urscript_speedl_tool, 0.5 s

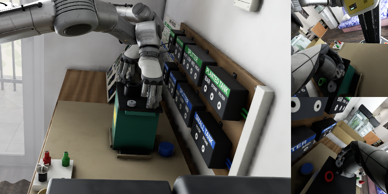R 75 402 867, 0 100 -1, 17 -1 -99, 18, tips 16 33 134, 26 69 135, 6 67 134, -11 47 60. L -14 402 1048, 0 100 0, 51 0 86, 18, tips 16 -33 134, 26 -67 135, 6 -68 135, -12 -47 60. Base. Camera 623, 6 40 91, 99 -14 0

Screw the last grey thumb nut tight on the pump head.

speedl(in_tool([0.000, 0.000, -0.004, 0.00, -0.01, -0.29]), a=5) # right
rq_move(202) # right
set_thumb([-0.003, -0.039, 0.009]) # right
set_index([0.004, 0.023, 0.006]) # right
set_middle([-0.002, 0.018, 0.003]) # right
set_ring([0.000, 0.000, 0.000]) # right
speedl(in_tool([0.001, 0.002, -0.003, 0.00, 0.00, -0.29]), a=5) # left
rq_move(200) # left
set_thumb([0.000, 0.034, 0.010]) # left
set_index([0.004, -0.019, 0.004]) # left
set_middle([-0.001, -0.025, 0.009]) # left
set_ring([0.000, 0.000, 0.000]) # left
set_base([0.000, 0.000, 0.000])
